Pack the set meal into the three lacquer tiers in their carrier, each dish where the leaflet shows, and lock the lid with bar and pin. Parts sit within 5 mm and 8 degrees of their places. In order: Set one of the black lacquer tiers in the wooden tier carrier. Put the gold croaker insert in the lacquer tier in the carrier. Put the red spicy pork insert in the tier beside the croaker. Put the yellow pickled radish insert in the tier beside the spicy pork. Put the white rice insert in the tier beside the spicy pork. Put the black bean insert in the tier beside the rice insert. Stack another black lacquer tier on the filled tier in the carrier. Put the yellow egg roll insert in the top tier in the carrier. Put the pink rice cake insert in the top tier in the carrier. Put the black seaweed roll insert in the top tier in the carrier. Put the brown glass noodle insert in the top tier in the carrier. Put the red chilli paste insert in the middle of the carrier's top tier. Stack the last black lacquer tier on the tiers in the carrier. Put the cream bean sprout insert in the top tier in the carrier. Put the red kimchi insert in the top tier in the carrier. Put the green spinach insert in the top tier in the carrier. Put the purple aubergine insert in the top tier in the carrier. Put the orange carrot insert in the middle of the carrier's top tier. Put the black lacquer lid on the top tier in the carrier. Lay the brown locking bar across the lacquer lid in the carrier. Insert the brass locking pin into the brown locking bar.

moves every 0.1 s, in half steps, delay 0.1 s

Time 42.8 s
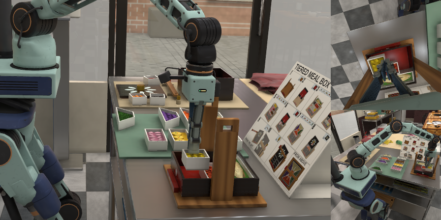C516 R525615567499600501485499599002e472516632

R504500495
hold
hold
R497508500497502500500
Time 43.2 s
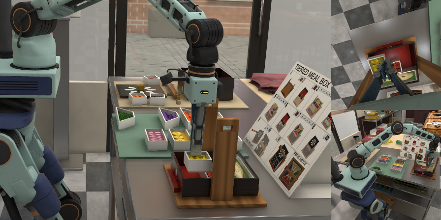C516 R525616566500600500486500599002e473518630

R495516496496502498500
R494518495
R494520495
R496532495
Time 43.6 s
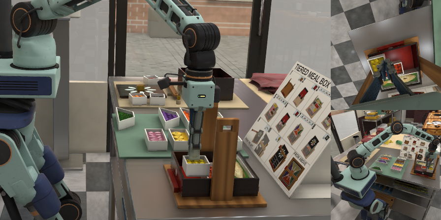C516 R524619565500600498487502599002e473518630

R499544498e512524499
R500542500
R501530502
R500516500
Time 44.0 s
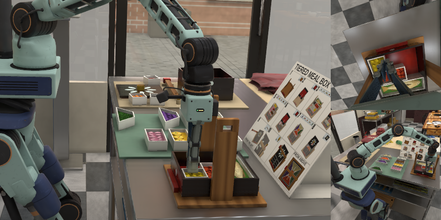C516 R524627565500600498487502599002e475522630

hold
hold
hold
R500500500500500500510
R500500500500500500505
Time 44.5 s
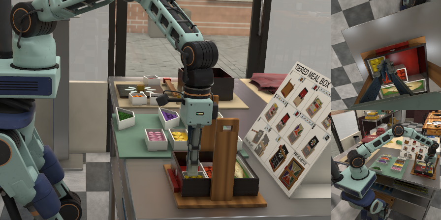C516 R524629565500600498487502599002e475523629

hold
hold
R500494500
R500480500
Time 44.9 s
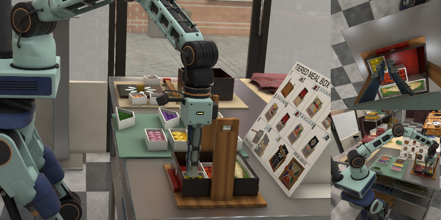C516 R524628565500600498487502599011e475523629

R513466510500492500500
R536460528500476497500
R564464549502460496500
R586466565502448496500
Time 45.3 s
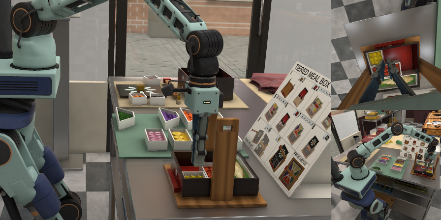C516 R529621569502600499475502597011e474520631

R596474578502444496500
R596476588504444495500
R585480596504444495500
R571486604505446496500
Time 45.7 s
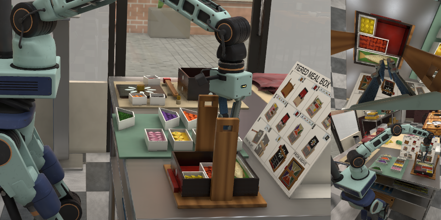C516 R549615586505600502438501579011e478523635

R557494615505446496500
R538504624506446495500
R521510627505448496500e508470554
R513516630506448498500e506476555
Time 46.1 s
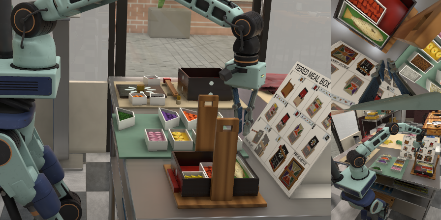C516 R560615611505600508412501547011e482522644

R510524630506448498500
R505530626506450501500
R502530619506454501500
R497532612506456501500
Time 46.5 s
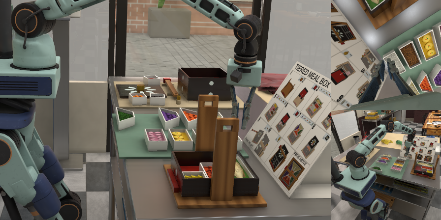C516 R562620639502599513401500511011e483519655

R498528587504466499500
R499518556503478500500
R499508528503488500500
R500502510
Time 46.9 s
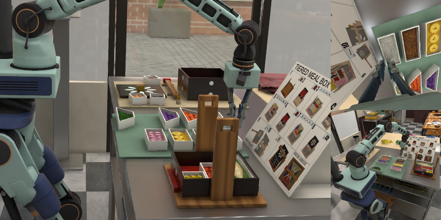C516 R562626656498599515401500488011e485519661

hold
R500500500500500500500
hold
R502508499
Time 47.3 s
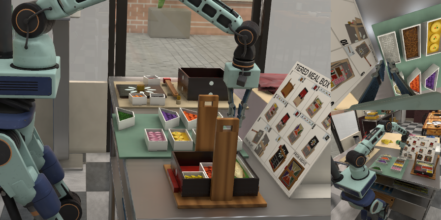C516 R562626657498599515401500487011e485520661

R502520499
R503528500
R503528500
R500520500
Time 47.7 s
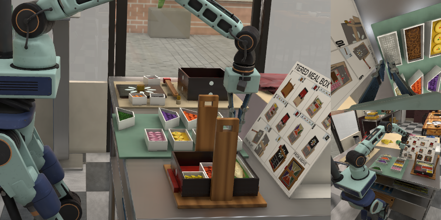C516 R562630657498599516401500487011e486522661

hold
R500502500
hold
R500502500500498500489
hold
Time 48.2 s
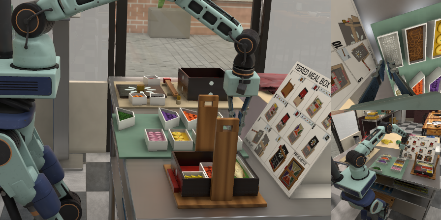C516 R562632656498599515401500487011e487523661

R500502500500500500500
hold
R500500500
hold
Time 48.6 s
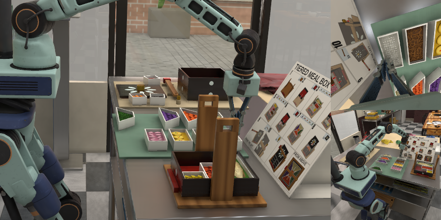C516 R562632656498599515401500486002e487523661

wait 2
R500484500
R500466500
R499436498
R492420493
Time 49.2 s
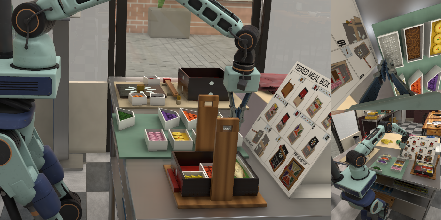C516 R562627656498599516401500486002e486521661

R454436469e465434496
R415468444
R397486430
R395488424
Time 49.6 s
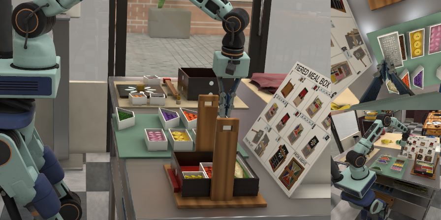C516 R550616648499599516401501487002e478507660

R395490424
R394488419
R403488411
R415490401
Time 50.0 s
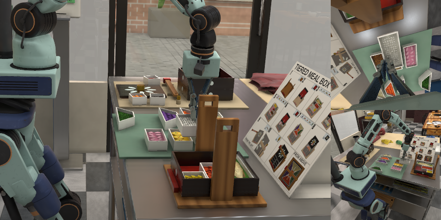C516 R527614631499599516401501487002e465494652

R437492390e478496461
R458494381
R489498376
R516506378
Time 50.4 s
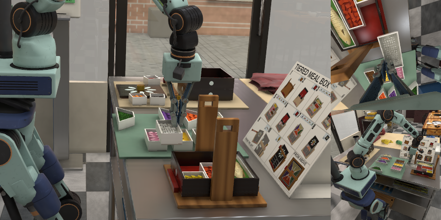C516 R514612607498599516401500487002e459493642

R548512404
R570516433
R565514464
R546508481
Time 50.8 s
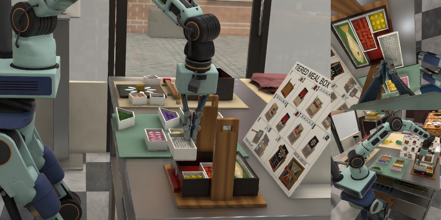C516 R525615587497599516401499486002e466508630

R522502493
hold
hold
hold
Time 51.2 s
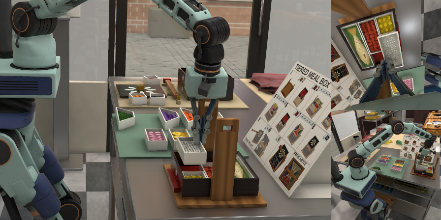C516 R529615586498599516401500486002e469514628

R501498502
hold
hold
R501498502
hold
R500498500
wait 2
R498508501498502501500
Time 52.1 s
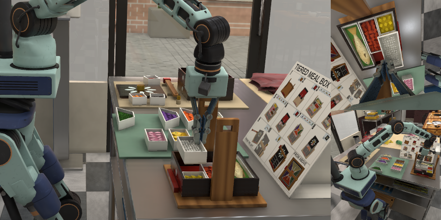C516 R529615586498599516401500486002e469514628

R496518501
R495522504498500501500
R494520505
R494530505
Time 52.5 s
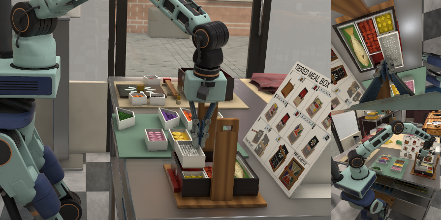C516 R528619587497599515401499487002e469514628

R498542501
R500542500
R500532500
R498516501
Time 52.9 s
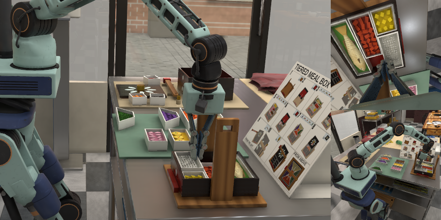C516 R528627587497599515401499487002e470517627

R500504500
hold
hold
R500500500500500500510
R500500500500500500505
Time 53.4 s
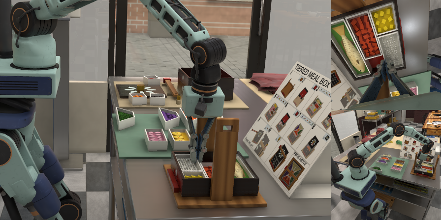C516 R528628587497599515401499487002e471518627

hold
hold
R500494500
R500480500
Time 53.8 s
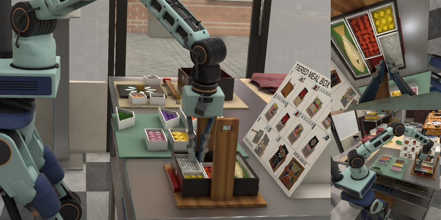C516 R528628587497599515401499487011e471518627

R484464502500508500500
R455452506498520501500
R435448526497530500500e461410542
R432458566497536500500
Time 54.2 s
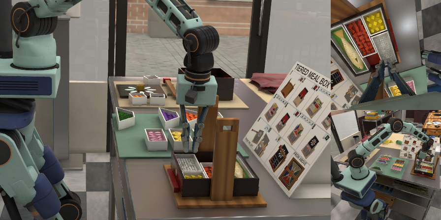C516 R522620588499599514400499497011e467511629

R446474598496536501500
R464490615497534502500
R479500626500532503500
R486504628500532503500
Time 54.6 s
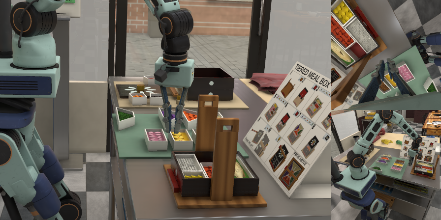C516 R511615610503599511403500524011e459492644

R488506627497532502500
R489508626497534502500
R492508626498534501500
R491508627500532503500
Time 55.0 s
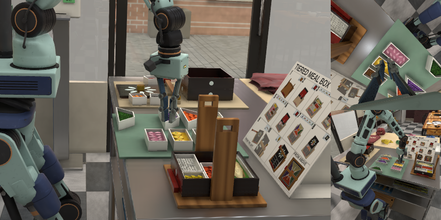C516 R509617637504600508412500547011e455484660

R489506626500532503500e489488576
R489508626500532503500
R491508627500532503500
R491508624497532502500
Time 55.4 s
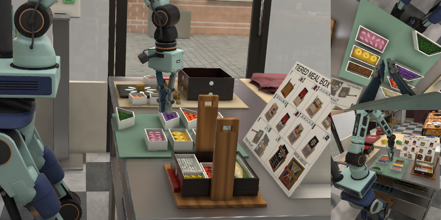C516 R507618665505600505426500567011e452481676

R491508627498534501500
R489508626500534503500
R491508624500532503500
R491508627500532503500
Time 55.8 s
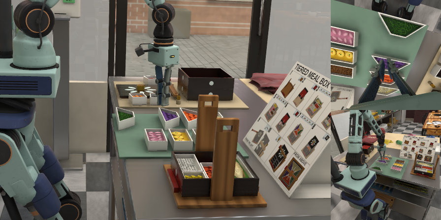C516 R505620692504600502445500583011e449481692

R489510628500534503500
R491508624500534503500e482524579
R491508624500532503500e480528577
R491510624501532502500e481532572
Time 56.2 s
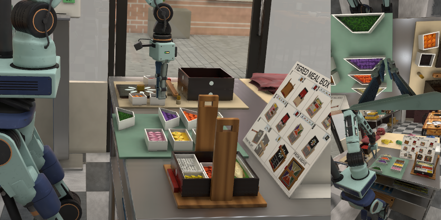C516 R504622719502600500467501594011e446485709

R492510619501532502500
R492508609501530502500
R493506588501522502500
R496506558501514502500
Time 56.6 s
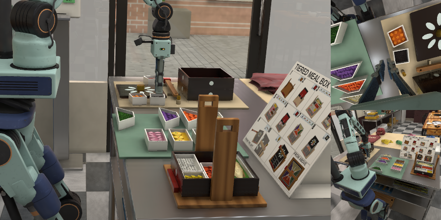C516 R502624744500600499489501599011e442492724

R498504531501508502500
R500500510503504500500
hold
hold
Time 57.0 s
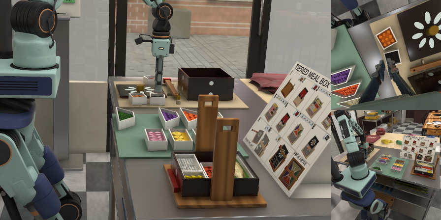C516 R502624750500600500494500600011e441495728

R500500500500500500500
hold
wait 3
R499502498
hold
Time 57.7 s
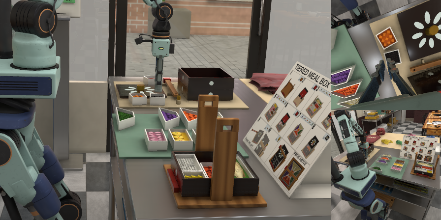C516 R502624750500600500494500600011e441495728

hold
hold
R500508500
R501516502
R501524502
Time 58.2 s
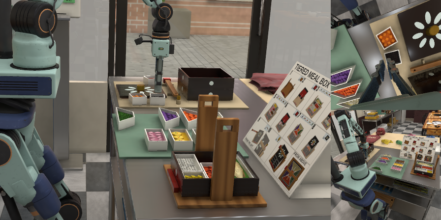C516 R501625750500600500494500600011e441495728

R500526500
R499522498
R500518500
R500510500
